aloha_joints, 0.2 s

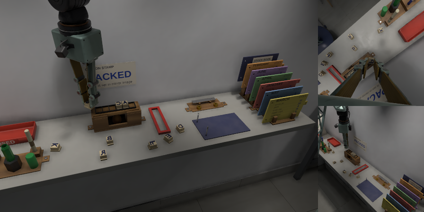R joints 47 44 90 -2 45 91, 613 -634 134, -1 -3 -100, 69 -72 1, 23. Torso joints 162. Camera 579 67 578, -24 -78 -58, -96 28 2
[0.817, 0.771, 1.563, -0.035, 0.793, 1.581, 0.13, 0.162]

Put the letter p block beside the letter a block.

[0.854, 0.729, 1.642, -0.078, 0.778, 1.853, 0.00, 0.162]
